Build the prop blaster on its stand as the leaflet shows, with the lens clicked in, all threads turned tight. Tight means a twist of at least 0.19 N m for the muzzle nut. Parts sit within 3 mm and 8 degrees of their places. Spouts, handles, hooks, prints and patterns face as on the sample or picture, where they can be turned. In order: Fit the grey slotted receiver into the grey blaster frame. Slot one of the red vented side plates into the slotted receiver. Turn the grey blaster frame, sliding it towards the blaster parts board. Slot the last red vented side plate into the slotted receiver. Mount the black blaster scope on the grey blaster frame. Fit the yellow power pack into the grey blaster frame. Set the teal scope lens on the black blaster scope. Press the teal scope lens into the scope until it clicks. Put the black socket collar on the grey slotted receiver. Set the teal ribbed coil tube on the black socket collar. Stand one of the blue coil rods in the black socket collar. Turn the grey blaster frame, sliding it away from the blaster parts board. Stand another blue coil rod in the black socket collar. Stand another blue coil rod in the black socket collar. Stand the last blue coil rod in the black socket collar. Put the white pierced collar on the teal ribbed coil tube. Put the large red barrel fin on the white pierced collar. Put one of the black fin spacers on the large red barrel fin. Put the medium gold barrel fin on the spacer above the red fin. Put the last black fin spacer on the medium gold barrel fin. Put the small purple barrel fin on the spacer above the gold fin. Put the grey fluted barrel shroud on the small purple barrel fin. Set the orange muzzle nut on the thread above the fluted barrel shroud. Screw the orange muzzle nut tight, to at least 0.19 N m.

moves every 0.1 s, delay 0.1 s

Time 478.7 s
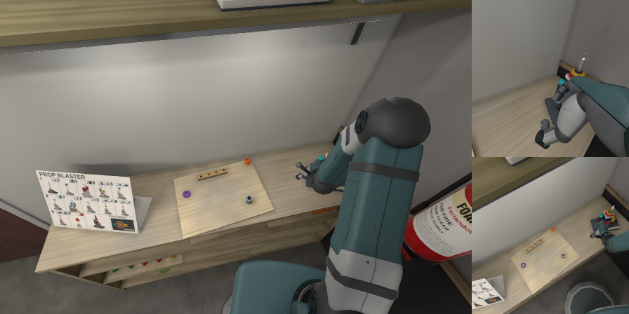C551 R567685379467586539574499567030t516516607i516577607m506543574e560557314 E511551

R434516498499486501500
R434516498500485500500
R434517498500485500500
R434516499500485501500
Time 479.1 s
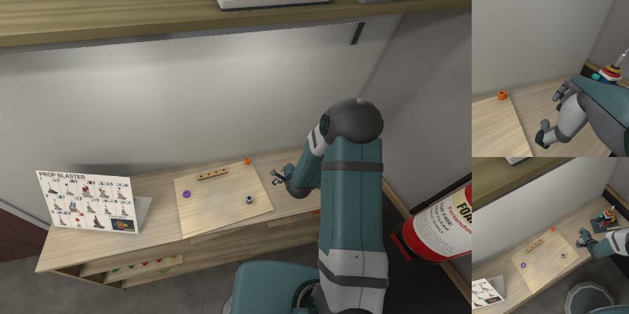C551 R540692378460586530558499581030t516516607i516577607m506543574e547562320 E511551

R433516499500485501500
R434516498500485500500
R434516498500486500500
R434516498500486501500
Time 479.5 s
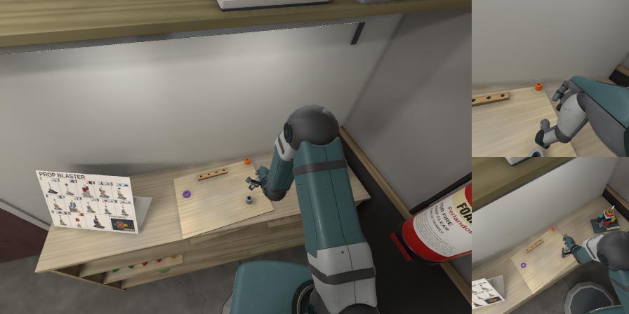C551 R513699377454587520540499592030t516516607i516577607m506543574e531569323 E511551

R434516497500487501500
R434516497500487500500
R434516498500487500500
R435516498500488500500
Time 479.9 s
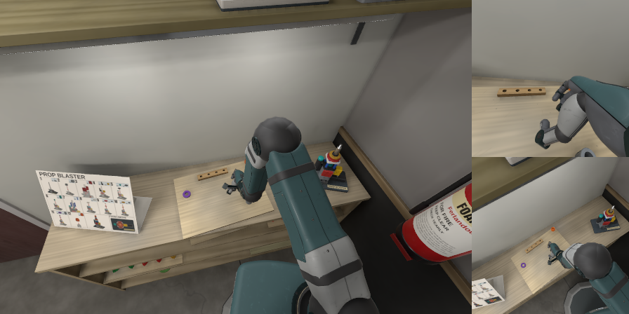C551 R485706375451587511521499598030t516516607i516577607m506543574e515577323 E511551

R435515498500489500500
R435515497500489500500
R436515497500490500500
R442514498500491500500
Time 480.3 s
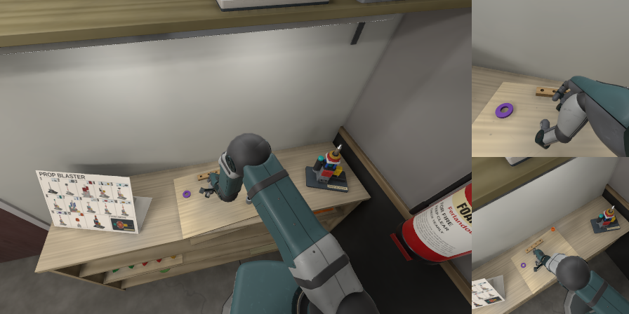C551 R458713374450587502503500600030t516516607i516577607m506543574e501586320 E511551

R451512499500493500500
R465508499500495501500
R478505500500497501500
R489502500
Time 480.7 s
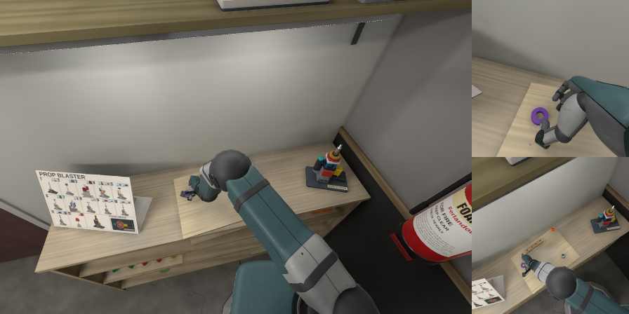C551 R437719373450587496492500600030t516516607i516577607m506543574e493595317 E511551

hold
hold
hold
hold
R500505500
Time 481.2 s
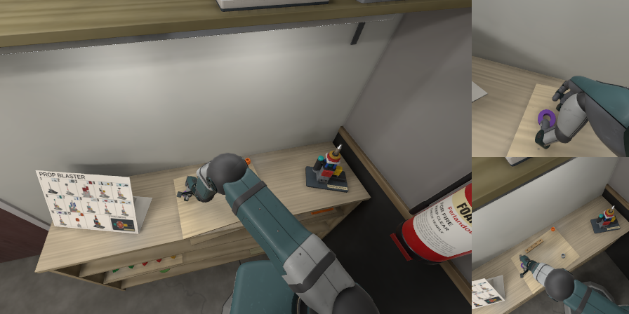C551 R434719373450587495491500600030t516516607i516577607m506543574e491597316 E511551

R500510499
R500514499
R500515500
R501514500
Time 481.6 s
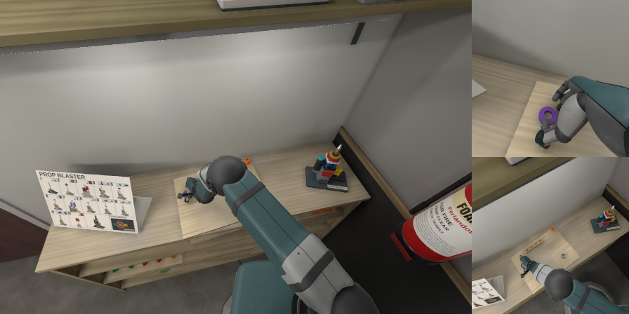C551 R434723373450586495491500600030t516516607i516577607m506543574e491600317 E511551

R500509500
hold
R500501500
hold
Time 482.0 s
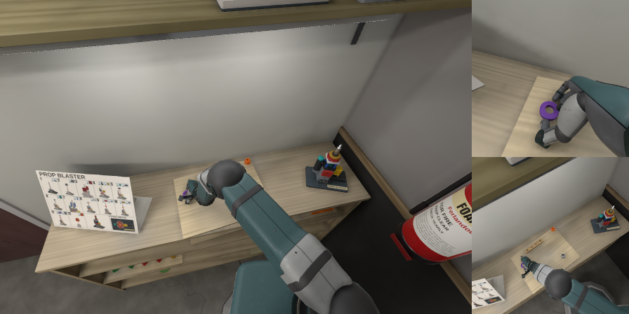C551 R434727373450586495491500600029t516516607i516577607m506543574e490604317 E511551

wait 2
Rt500505500i500495501
hold
R500501500i500495500
Rt501503500i501495500
Rt500501500i500499500
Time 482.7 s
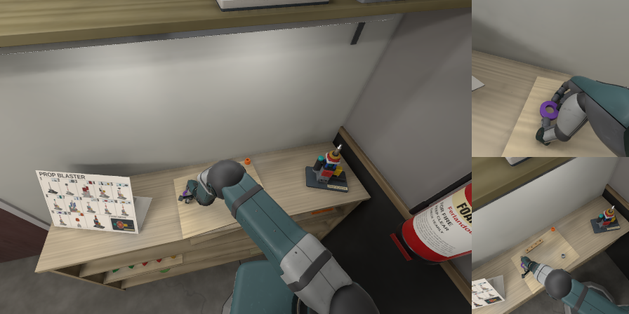C551 R434727373450586495491500600023t516520607i516573608m506543574e490604317 E511551

R500501500t499500499i500499499
Rt499502499i500497499m500500497
R500501500
Rt500504499i501495499m500500497
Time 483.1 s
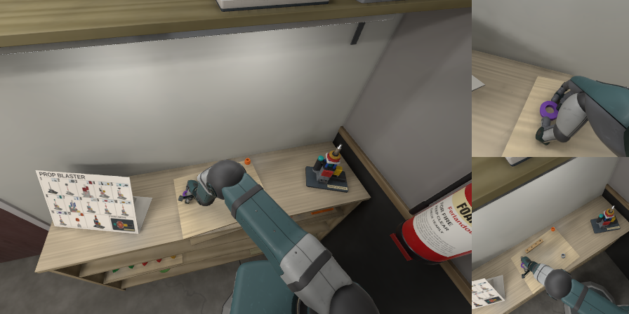C551 R434727373450586495491500600022t517520606i517572607m506543573e490604317 E511551

Rm500500497
Rt500504499i501495499m500500497
Rm500500497
R500500500m500500497
R501494500
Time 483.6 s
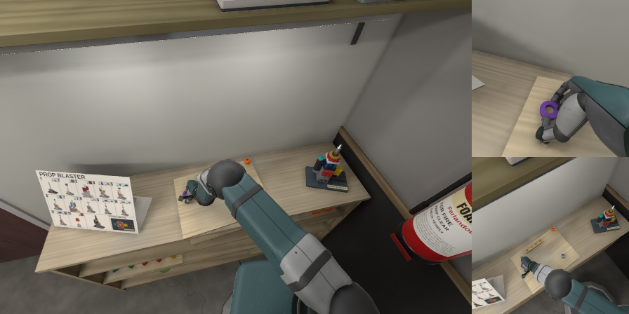C551 R434727373450586495491500600021t517521606i517571607m506544568e490604317 E511551

R503487501t499503499m500500497
R513483502500502500500t500501499i500497499m500501498
R525484503500504500500m500501500
R538482505500506500500m500500502
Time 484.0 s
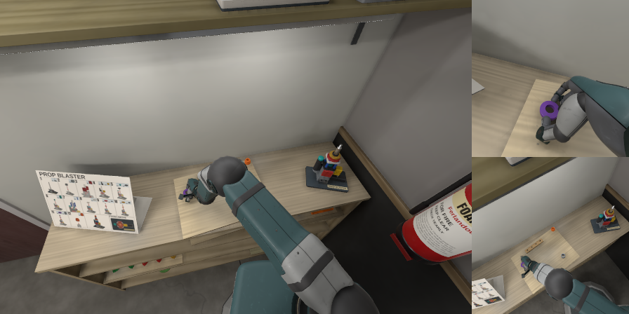C551 R437723373450587496492500600021t517522606i517571608m506544565e492599317 E511551

R548479506500508500500t500501500m500500503
R555476507500509500500
R559475508500510500500
R560475508499511500500t500502499i501496499
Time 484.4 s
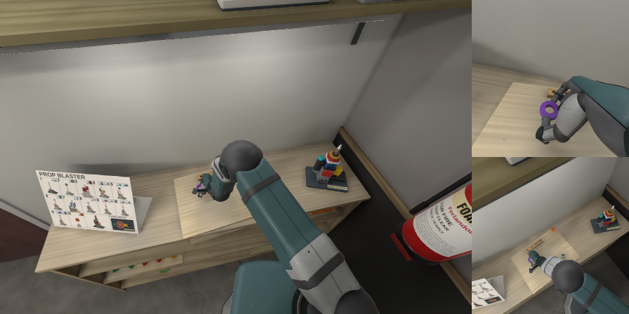C551 R455714376450586501503500600022t517521607i517571608m506544567e501588320 E511551

R560475508499511500500t500503499m500500499
R560475508499511500500i501495499m500500498
R560475508499512500500t500504499m500500497
R561475508500512500500m500500497
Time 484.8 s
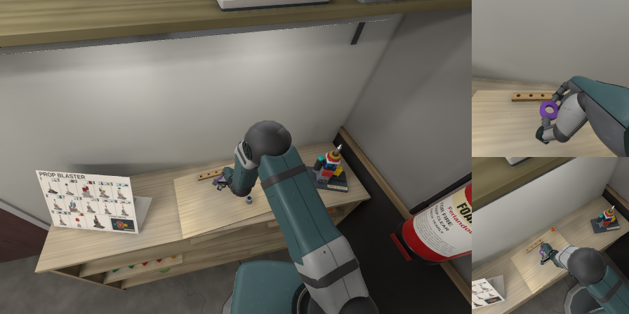C551 R480703379450586509519501598021t517521607i517571608m506544567e514575322 E511551

R561475508500512500500
R561475509500513500500m500501498
R560475509499513500500
R560475508499513500500
